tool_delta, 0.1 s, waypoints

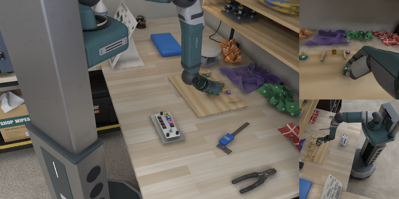R 316 738 1069, 10 81 58, 98 0 -17, 5, tips 16 32 124, 16 60 126, 6 44 68. Base. Camera 761, 1 59 81, 100 -2 0

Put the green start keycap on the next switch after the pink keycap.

R503501497503491494508t500492500i499508500m500500501 B500500500
